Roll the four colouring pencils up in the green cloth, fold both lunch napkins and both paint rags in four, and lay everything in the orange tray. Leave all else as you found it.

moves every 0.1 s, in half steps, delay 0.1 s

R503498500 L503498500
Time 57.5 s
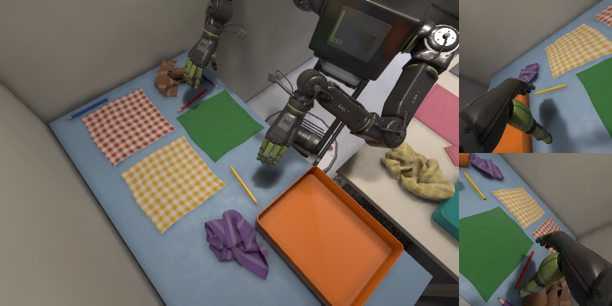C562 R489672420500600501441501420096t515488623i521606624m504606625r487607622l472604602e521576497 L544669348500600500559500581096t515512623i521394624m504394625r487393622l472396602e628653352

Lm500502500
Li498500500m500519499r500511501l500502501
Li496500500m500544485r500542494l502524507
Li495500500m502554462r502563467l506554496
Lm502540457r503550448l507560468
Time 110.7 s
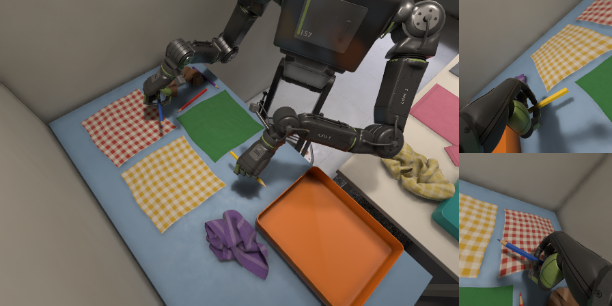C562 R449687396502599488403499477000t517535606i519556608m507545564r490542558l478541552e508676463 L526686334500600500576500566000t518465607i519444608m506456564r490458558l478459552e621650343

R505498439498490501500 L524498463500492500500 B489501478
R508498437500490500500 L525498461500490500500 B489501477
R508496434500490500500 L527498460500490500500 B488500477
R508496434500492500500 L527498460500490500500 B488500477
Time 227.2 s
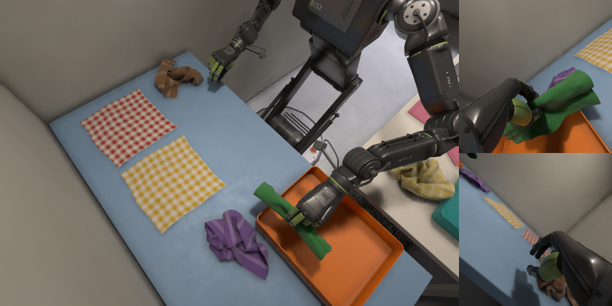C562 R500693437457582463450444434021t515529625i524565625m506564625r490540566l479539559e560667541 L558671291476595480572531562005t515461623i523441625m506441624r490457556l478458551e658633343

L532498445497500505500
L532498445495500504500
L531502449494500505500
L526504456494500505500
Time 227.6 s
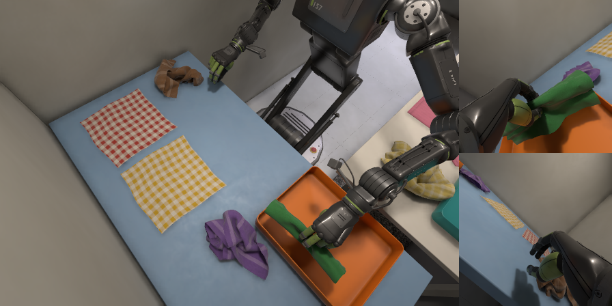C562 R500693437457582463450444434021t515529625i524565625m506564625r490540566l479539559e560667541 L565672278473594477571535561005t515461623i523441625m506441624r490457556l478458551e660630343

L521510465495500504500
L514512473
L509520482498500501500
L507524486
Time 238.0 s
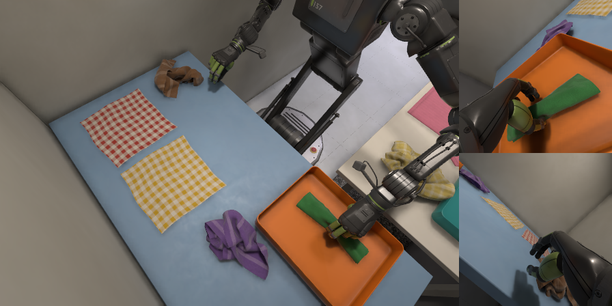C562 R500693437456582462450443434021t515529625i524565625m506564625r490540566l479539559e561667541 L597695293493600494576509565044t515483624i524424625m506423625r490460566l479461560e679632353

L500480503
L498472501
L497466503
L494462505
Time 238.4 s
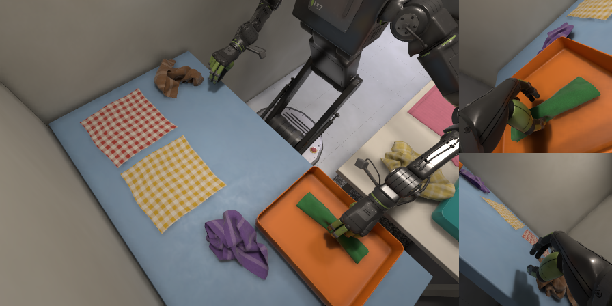C562 R500693437456582462450443434021t515529625i524565625m506564625r490540566l479539559e561667541 L597691293493600494576509565044t515483624i524424625m506423625r490460566l479461560e680630353

L492462506
L489462509
L485464513502500499500
L476466517503500497500
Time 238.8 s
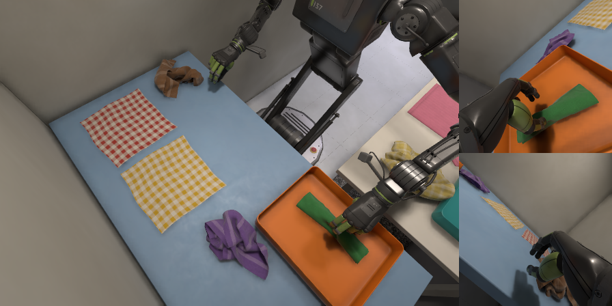C562 R500693437456582462450443434021t515529625i524565625m506564625r490540566l479539559e561667541 L596683294493600494576509565044t515483624i524424625m506423625r490460566l479461560e681626352

L467468522503500495500
L463470525503500495500
L463472528503500495500
L463474528505500496500
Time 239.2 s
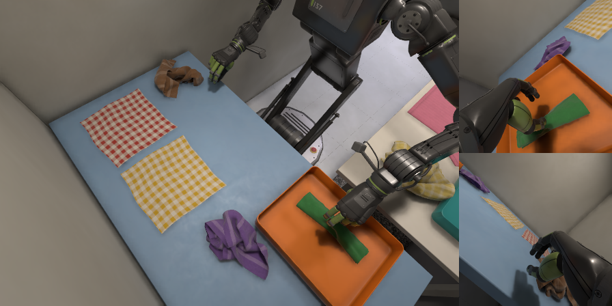C562 R500693437456582462450443434021t515529625i524565625m506564625r490540566l479539559e561667541 L589677299496600497576505565044t515483624i524424625m506423625r490460566l479461560e678627350

L465474526505500496500
L472478520
L480484516500500497500
L488490510502500499500
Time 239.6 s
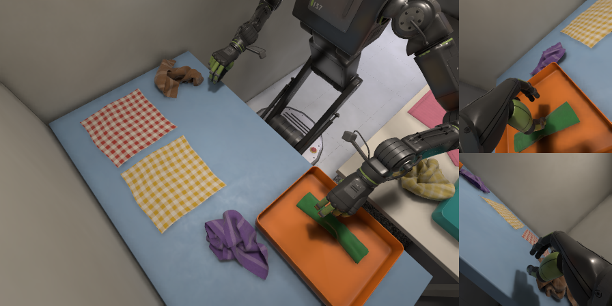C562 R500693437456582462450443434021t515529625i524565625m506564625r490540566l479539559e561667541 L582672304499600499576501565044t515483624i524424625m506423625r490460566l479461560e672631348

hold
hold
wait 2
B501500500
B508501500
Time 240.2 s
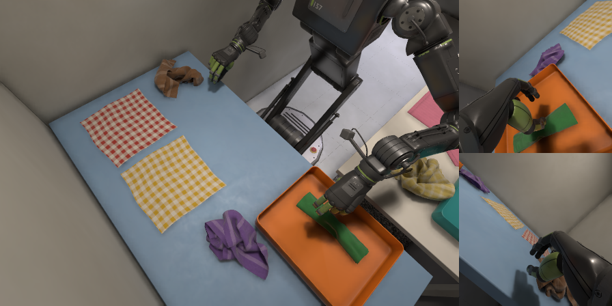C562 R500693437456582462450443434021t515529625i524565625m506564625r490540566l479539559e561667541 L581672304499600500576500565044t515483624i524424625m506423625r490460566l479461560e671632348

B522503500
B536505500
B545506500
B549506499
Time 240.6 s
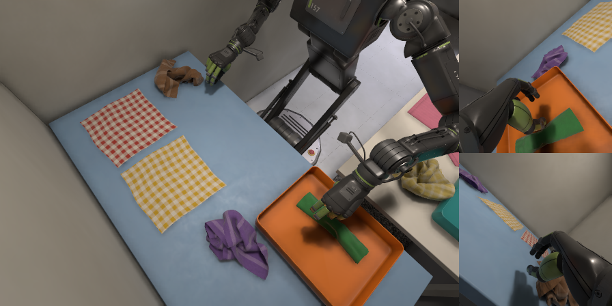C562 R495692431456581462451443435021t515529625i524565625m506564625r490540566l479539559e555668535 L577671299499600499576501565044t515483624i524424625m506423625r490460566l479461560e664632341

B546505499
B538504500
B525503500
L508490509
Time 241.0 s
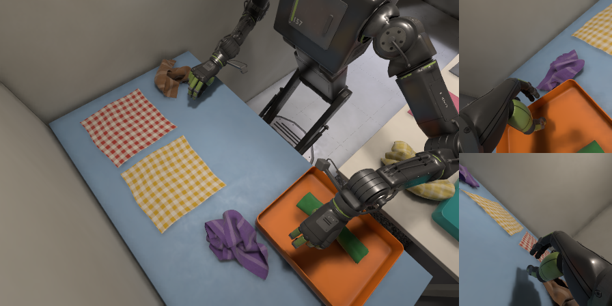C562 R479693415457582463450444434021t515529625i524565625m506564625r490540566l479539559e542667520 L561672282500600501576500565044t515483624i524424625m506423625r490460566l479461560e651632327

hold
hold
hold
hold
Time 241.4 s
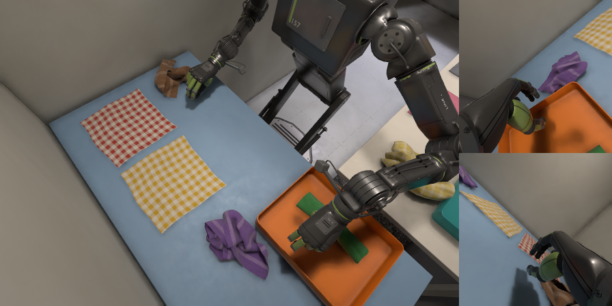C562 R479692414456581462450443435021t515529625i524565625m506564625r490540566l479539559e541667519 L561671282499600500576501565044t515483624i524424625m506423625r490460566l479461560e650631325

hold
hold
hold
hold
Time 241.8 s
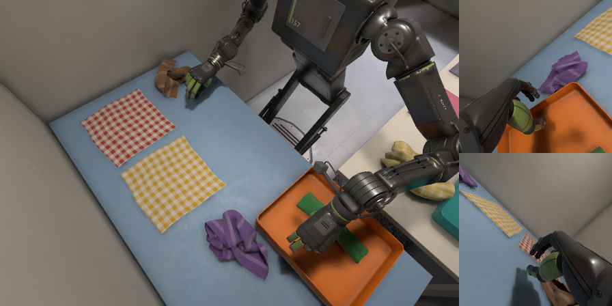C562 R478693414456582463450443434021t515529625i524565625m506564625r490540566l479539559e540667518 L560672281500600500576500565044t515483624i524424625m506423625r490460566l479461560e649632325

R496498493502500499500t500495499i500505500m500505500 L488500510i500499500
R488496479503500495500t500488499i500512500m500512500 L471504516500502500500
R482496466506500492500t500489500 L454508520500504500500
R477496457508500491500m500507500 L442508524498504501500
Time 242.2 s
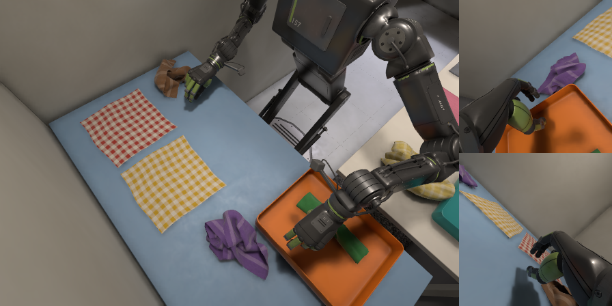C562 R478692411458583463449445434031t515524624i524570625m506570625r490540566l479539559e537668516 L557672283499600500576500565044t515483624i524423625m506423625r490460566l479461560e647634325

R475494453510500490500 L439510529498504501500
R476492455508500488500 L440510531498504501500
R478494454507500489500 L440510531498504501500
R479494452508500491500 L440508531498504501500
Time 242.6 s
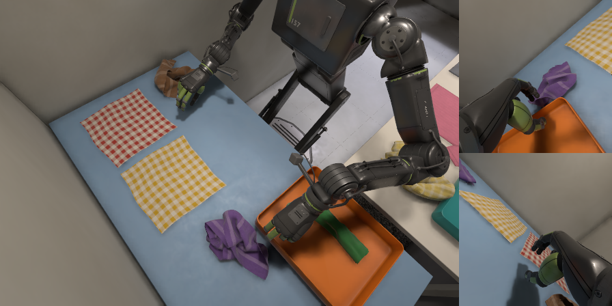C562 R473692401464588469445454431045t515517625i524576625m506577625r490540566l479539559e524671506 L544675288499600500578501562045t515483624i524423625m506423625r490460566l479461560e636641324

R478492454508500491500 L440508531498504501500
R478492454507500489500 L442510530498504501500
R478494454507498489500 L442510530498504501500
R478492454508498491500 L442508530498504501500
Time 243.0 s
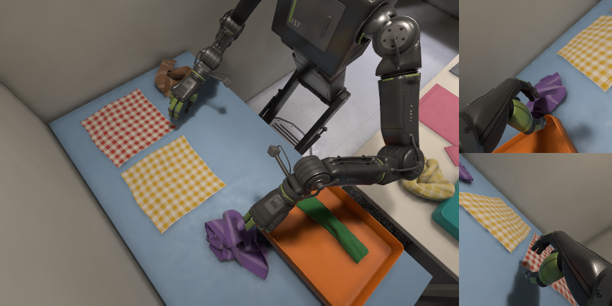C562 R468691391471592475442462428045t515517625i524576625m506577625r490540566l479539559e514673493 L531677295498600499580502560045t515483624i524423625m506423625r490460566l479461560e625647325

R478492454508500491500 L442508530498504501500
R478492454508500491500 L440508528500504503500
R480492454508500491500 L442510530500504503500
R479492452507500489500 L442510530498504501500
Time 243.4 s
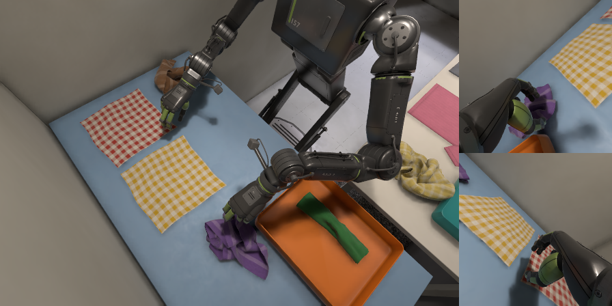C562 R463690380478596481440472425045t515517625i524576625m506577625r490540566l479539559e506672479 L517680301497600498582503557045t515483624i524423625m506423625r490460566l479461560e613650327

R478494454508500488500 L440508531498504501500
R478494454510500490500 L440508531498504501500
R478492454508500491500 L442510530498504501500
R478492454506500492500 L443508528498504501500
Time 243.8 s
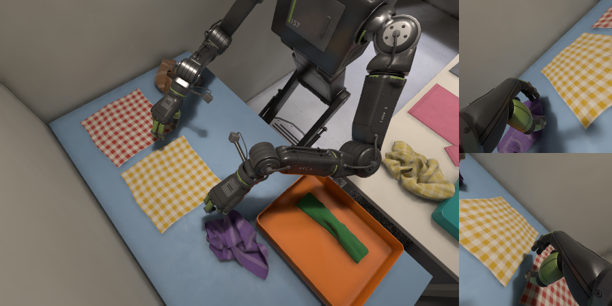C562 R458690370487598488438482424045t515517625i524576625m506577625r490540566l479539559e500668464 L504682307497600498584504555045t515483624i524423625m506423625r490460566l479461560e600652330

R478492454508500491500 L442508530498504501500
R479492455508500491500 L443508528498504501500
R485494463505500493500e479466455 L454506522498504501500
R490496475503500495500e480470472 L470504517
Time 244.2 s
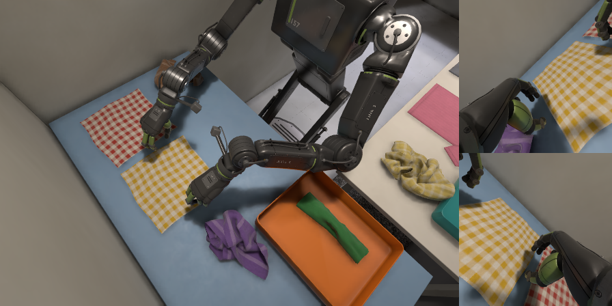C562 R453689359494600494437492423045t515517625i524576625m506577625r490540566l479539559e496661451 L491685313496600497585505552045t515483624i524423625m506423625r490460566l479461560e589652335

R494494489e487482485 L485500510
hold
hold
L503498503
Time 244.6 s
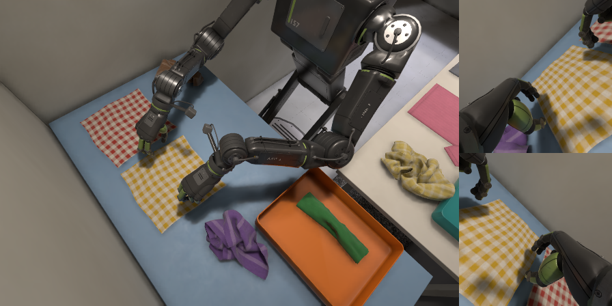C562 R452688356497600496437495423045t515517625i524576625m506577625r490540566l479539559e493657447 L486686315496600497586505551045t515483624i524423625m506423625r490460566l479461560e585652336

hold
L501498502
L503498500
R501498504
hold
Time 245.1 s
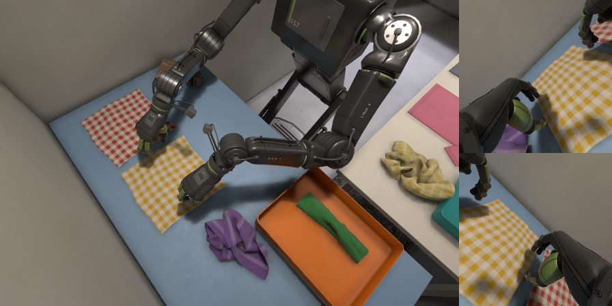C562 R451688356496600496437494423045t515517625i524576625m506577625r490540566l479539559e493657447 L486686315496600497586505551045t515483624i524423625m506423625r490460566l479461560e585652336

hold
hold
R497510500 L497508497
R493522498502500499500 L492522494
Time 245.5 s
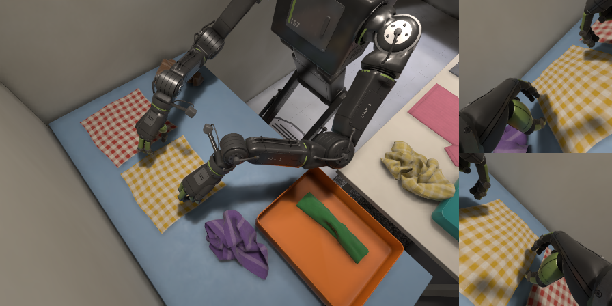C562 R451689356496600496437494423045t515517625i524576625m506577625r490540566l479539559e493657447 L486686315496600497586505551045t515483624i524423625m506423625r490460566l479461560e585652336

R492534496 L486538489502500499500
R488542495 L480548485
R488544495502500499500 L481548487502500499500
R491536495 L487540490
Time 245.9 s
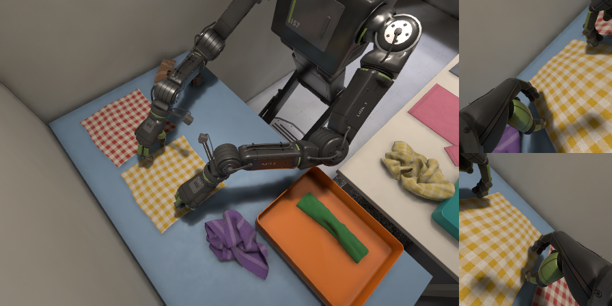C562 R449697355497600497437496423045t515517625i524576625m506577625r490540566l479539559e494658446 L482696312497600498586504551045t515483624i524423625m506423625r490460566l479461560e581652338

R496526498 L493528495
R501516502 L499516498
R503510503 L501510502
R501506502 L501506502
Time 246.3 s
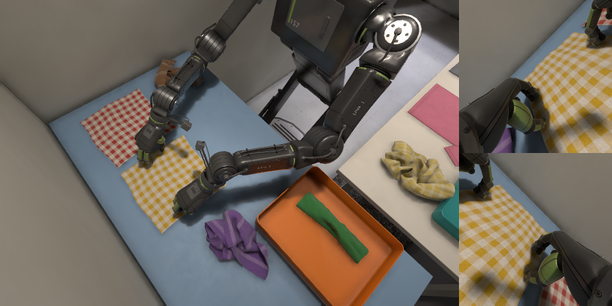C562 R448703354498600497437497423045t515517625i524576625m506577625r490540566l479539559e495658444 L481702311497600498586503551045t515483624i524423625m506423625r490460566l479461560e578652341

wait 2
L503500500t500501500
hold
Rt501502500 Lt500500501
R501502502t501507499i500498500m500497499r500500499 Lt500495500i500502500m500503500r500500499l500500499
Rt500502500i500500501m500499500r500500499 Lt500498500m500502500r499500500l500499500
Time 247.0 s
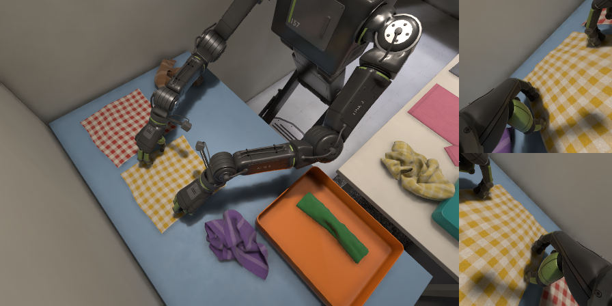C562 R448704354498600497437497423045t515517625i524576625m506577625r490540566l479539559e495657444 L481702311497600498586504551044t515483624i524423625m506423625r490460566l479461560e578652341

Rt501507499i500497500m500497500 L503502500t500494499i500503500m500503499r500500499l500500499
Rt500501500i500497500m500497500r500500501 Lt500498500i500503500m500502500r500500501l500500501
R501502502t500504500m500498500r500501500 Lt500496500i500501500m500502500r500499500l500501500
Rt500498500i500499500m500501500r500500501 Lt500501500m500499500r500500501
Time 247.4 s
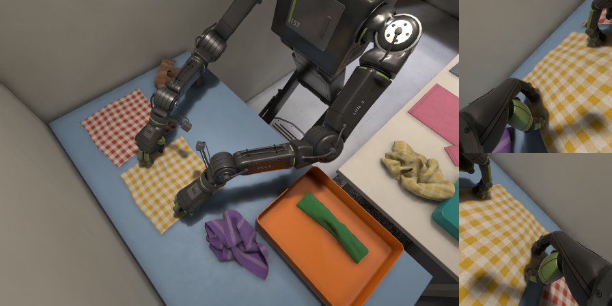C562 R448704354498600497437497423037t515522624i524574625m506574625r490540566l479539559e495657444 L481702311497600498586503551037t515479624i524426625m506427625r490460566l479461559e578652341

Rt500505499i500497499m500498499r500500499 Lt500494499i500503499m500503499r500500499l500500499
Rt500499500i500499500m500500501r500499500 Lt500498500i500503500m500503500r500501500l500499500
Rt500503500i500498500m500498500r500500499 Lt500497500i500501500m500502500r500500499
Rt500500501m500498501r500500501 L501500502t500501501i500501501m500501501r500500501
Rt500504500i500498500m500497499r500501500 Lt500496500i500502500m500502500r500499500
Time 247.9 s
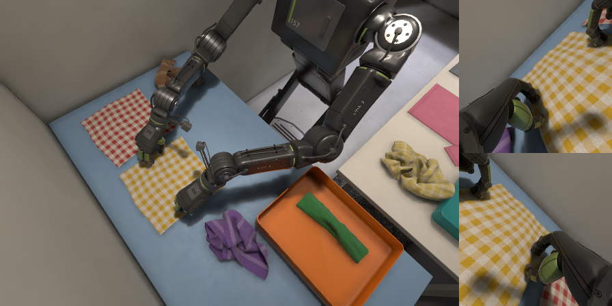C562 R448704354498600497437496423033t515524624i524571625m506572625r490540566l479539559e495657444 L481702311497600498586503551032t515476624i524429625m506430625r490460566l478461559e578652341

Rt500499500i500501500m501500500 Lt500501500i500499500m500499500
Rt500499500i500500501m500499500 Li500501500m500499500
Ri500501500m500501500 Lt500501500i500499500m500499500
Rt501504500i500497500m500498500 Lt500496500i500503500m500503500
Rt501511498i499494498m500495498r500500497l500500498 Lt500499500r500501500
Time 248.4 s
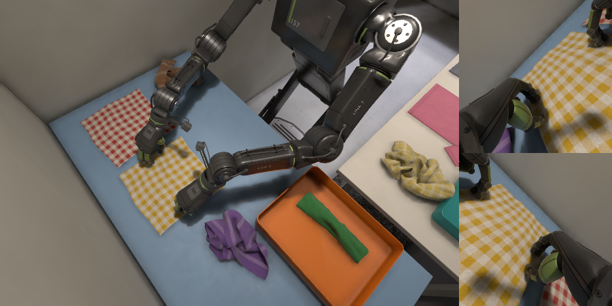C562 R448704354498600497437496423031t515525624i524571626m506570625r490541566l479539559e495657444 L481702311497600498586503551031t515475624i524430625m506429625r490459566l478460559e578652341

Rt502517496i499492498m500492498l501500497 Lt500495499i500503499
Rt501514496i499493498m499493498r500500497 Lt500499500i500503500m500503500
Ri500495499m500495499r500500497l501501498 Lt500498500i500501500m500501500
Rt500504499i500496499m500496499r500500497l501500498 Lt501492499i499504500m500504499r500499498l501500498
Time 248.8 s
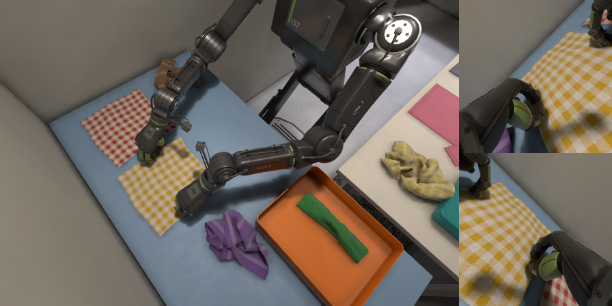C562 R448704354498600497437497423007t516541620i523562623m506562623r490541562l479539556e495658444 L481702311497600498586503551024t515472624i524433625m506433625r490460566l478460559e578652341

Rt499487504i501504502m500504502r500500504l500500504 Lt500499500i500501500m500501500r500499500l501500500
Rm500505503r500500503l500500502 Lt501494499i500503499m500504499r500500499l500500499
Rt499488504l500500502 Lt500505502i500499501m500499501r500500501l500501501
Rt499496502r500500502l500500502 Li500499501
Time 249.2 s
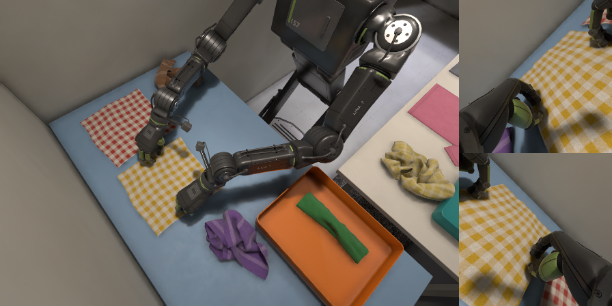C562 R448704354498600497437496423018t516532623i524565625m506565625r490541564l479540558e495658444 L481703311497600498586503551016t516467623i524436624m506436624r490460565l479460559e578652341

Rt500504500i500499500m500498499r500500501l500500501 Lt500499500i500501500m500501500
Rt500502500i500496500m500496500r500500501l500500501 Lt500498500i500504500m500504500
Rt500504499i500498500m500498499 Lt500496499i500503499m500502499
Rt500500501i500497500m500498500 Lt500500501i500502500m500502500
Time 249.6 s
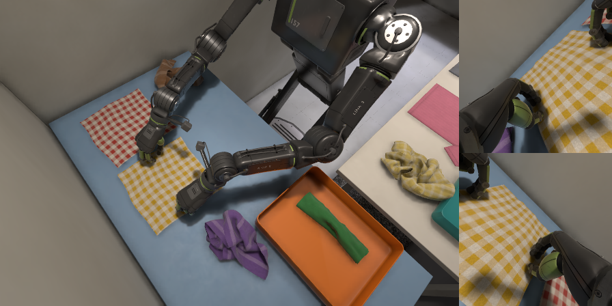C562 R448704354498600497437496423015t515533624i524563625m506563625r490540565l479539559e495658444 L481702311497600498586504551015t515467624i523437625m506438625r490460566l479461559e578652341

Rt500504499 Lt500496499i500502499m500502499
Rt500499501i500499500 Lt500502501i500499501m500499501
Lt500495499i500502500m500502500l500499499
Rt500502501i500496500m500496500 Lt500498501i500503501m500503501l500499500
Rt500503500 Lt500498501i500505500m500504500
Rt500504500i500495500m500496500 Lt500498501i500505500m500505500l500500501
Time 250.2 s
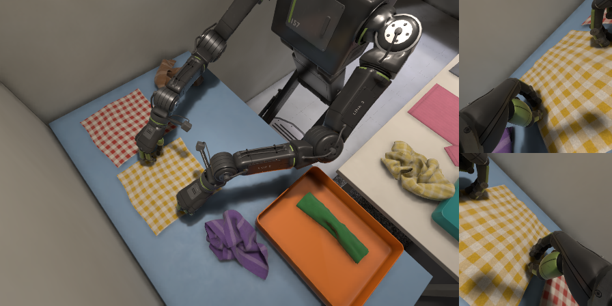C562 R448704354498600497437496423011t515535624i524560625m506561625r490541566l479539559e495658444 L481702311497600498586503551008t515463624i524440625m506440625r490460566l479461559e578652341

Rt500505500i500495500m500496500 Lt500496500i500506500m500505500
Ri500495500m500496500 Lt500495500i500506500m500505500
Rt500504500i500495500m500496500 Lt500495500i500506500m500505500
Rt500505500i500495500m500496500 Lt500495500i500506499m500505500
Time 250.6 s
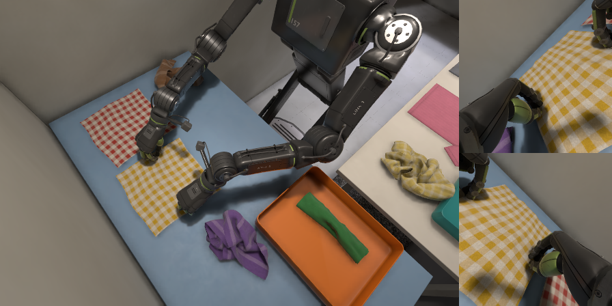C562 R448704354498600497437496423000t515540624i524554626m506555625r490541566l479539559e495658444 L481702311497600498586504551000t515460624i524447626m506446625r490460566l479461560e578652341

Rt500505500i500495499m500496500 Lt500495500i500505499m500505500
Rt500505500i500495499m500495500 Lt500494500m500505500
Rm500495500 Lt501492497i498505498m500504498l500500499
Rt500504498i498497499m500498499 Lt501483494i497509497m499508496r500500497l500500497
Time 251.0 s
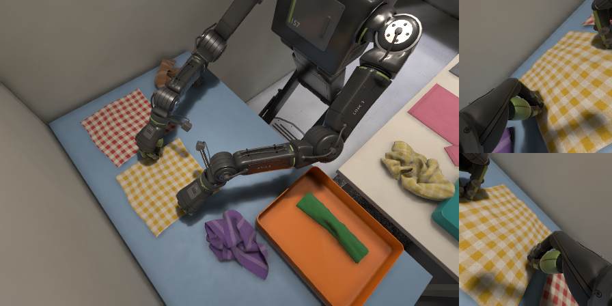C562 R448704354498600497437496423000t515543625i525550626m506552626r490541566l479539559e495658444 L481702311497600498586504551000t515458626i525450626m506451626r490460566l478461560e578652341

Rt501513496i497493498m499494497r500500499l500500499 Lt502478492i496511496m499510495l501500497
Rt502520493i496491496m499491495r500500497l500500497 Lr500500497
Rt502523492i497489496m499489495l501500497 Lt501479492r500500497l501499498
Rm499490495r500500497 Lm497509495l501500498
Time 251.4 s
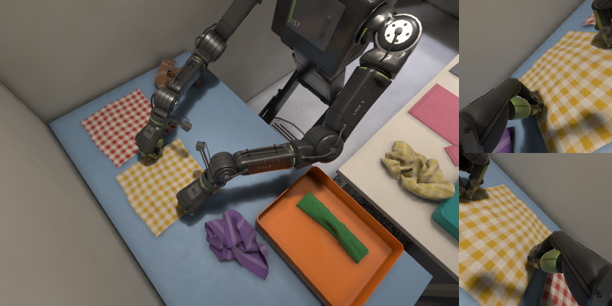C562 R448704354498600497437496423000t515544625i524549625m506550626r491541564l479539558e495658444 L481702311497600498586504551000t516457626i525451625m508452626r490460563l479461557e578652341

Rr499500497l501501498 Lr500500497l500500498
Rl500500498 Lr500500497l500500498
Ri495491496r500500497l500500498 Lm499509495l500500498
Rl500500498 Lr499499498l500499498
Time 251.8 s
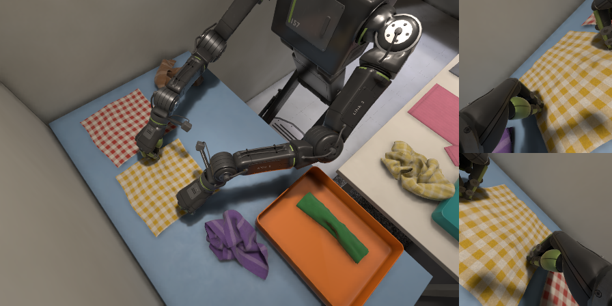C562 R448704354498600497437496423000t515546625i526548625m505549626r490540561l479540555e495658444 L481702311497600498586504551000t515456625i524452625m506453626r491460559l479460554e578652341

Rr500501497l500501498 Lr499499498l500499498
Rl500501498
Rl500501498 Lr500499499l500499499
Rr500501499 Ll500499499
Rl500501499 Lr500498499
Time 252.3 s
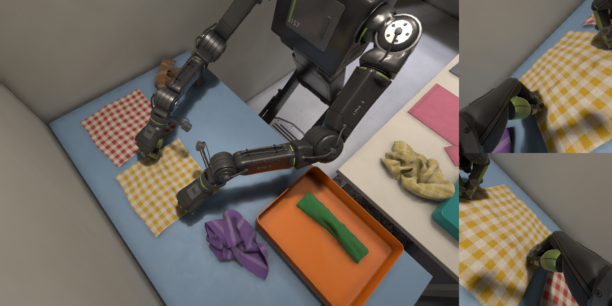C562 R448704354498600497437496423000t515546625i526547625m505549626r490541557l478541552e495658444 L481702311497600498586504551000t515456625i524452625m506453625r490458557l478459551e578652341

Rr500501499
Rr499501499
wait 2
R500488500 L500488500
R500476500 L499478498
R499478498 L499478498
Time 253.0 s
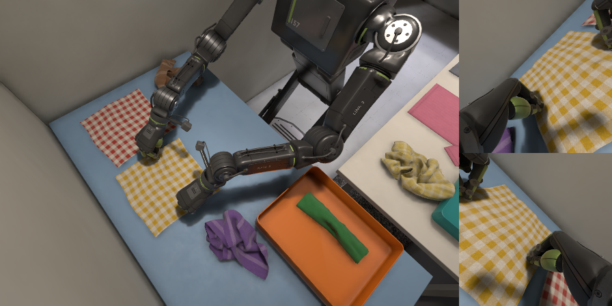C562 R448703354498600497437497423000t515546625i526547625m505549626r489543556l478542551e495657444 L481701311497600498586503551000t516456625i524452625m506453625r490457556l478458551e578652341

hold
hold
Rt500497500i498503501m501501500r500500502l501499502 Lt499501499i499498500m500496500r500501502l501501502
R501496502r500499505l501498504 Lr500502505l501502505
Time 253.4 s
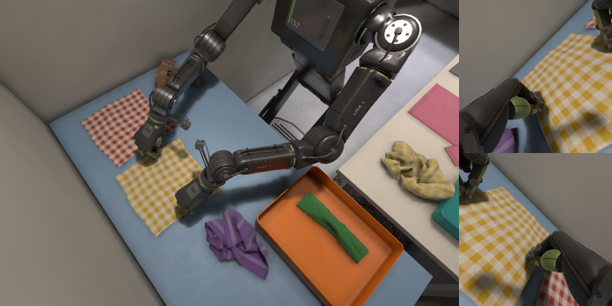C562 R447701354498600497437496423000t515546625i526548625m505549626r489543556l478542551e495657444 L481699310497600498586504551000t516456625i524451625m506453625r490457556l478458551e578651340

Rr501498506l501498506 Lr500502507l501502506
R501496502t500501499i499499499m500499499r500499506 Lt500497499i500499500m500499500r500501506l500501505
Rr500499504l500499504 Li500499500
Rt500502499 Li500499500
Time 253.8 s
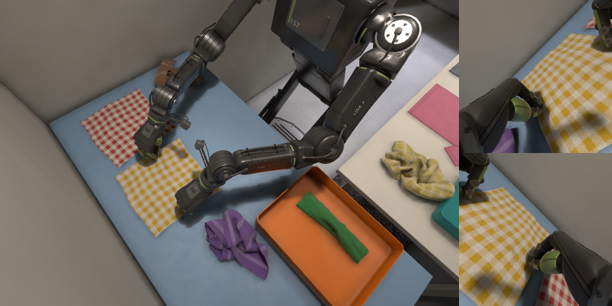C562 R447701354498600497437496423000t515543625i524550626m506550626r490541563l479539557e495657444 L480699310497600498586504551000t515459625i523451625m506450625r490459564l479461557e578651340

Rt500504499m500499499l500500501 Li501499500
Ri499498500l501501499
Rm500498499r500500499 Lt500497499
Rt500503499m500498499 Lt500498499i501498500
Rt500502499i499498499m500499500 Lr500500501l501500501
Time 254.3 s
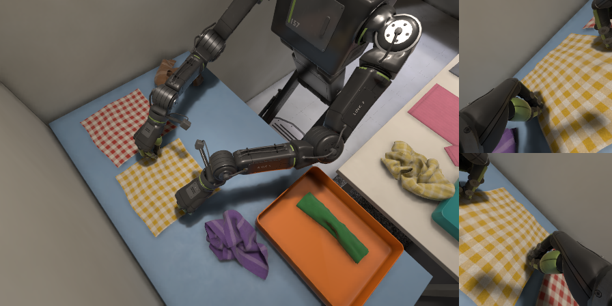C562 R447701354498600497437496423000t515543625i524551626m506551625r490540564l479540558e495657444 L480699310497600498586504551000t515458625i524452625m506450625r490459564l478460558e578651340

Rt500502499
Rt500502499i500500499r500500501l500500501 Li501496501
Rt500498500i502508502m500505501 Lt499503500i502493501m500495501
R500496500t500486500i503517502m500516501r500500501l500499501 L498498501t499514500i503483502m501484501
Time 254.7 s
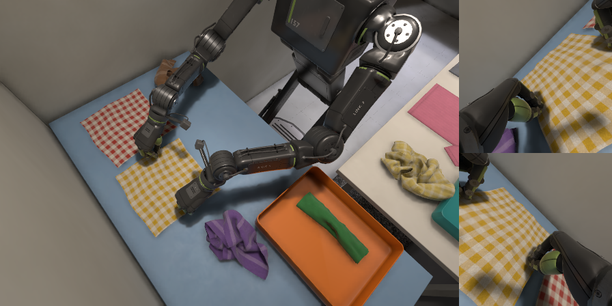C562 R447701354498600497437496423000t515542625i523549625m506550625r490540564l479540558e495657444 L480699310497600498586504551000t515459625i524451625m506450625r490459565l479460559e578651340

R497496497502500499500t500476500i501523501m500524501r500500501l500499501 L496498498502500499500t500524500i502475501m500476501r500501501
R496496495t501478499i500521499m500521499r500500501 L495496497t500521499i500477499m500479499
R493498495502500499500t500487499i499514498m500512499r500500501 L496496495500500497500i498485498m500488499
R493498495 L495498497i498494499
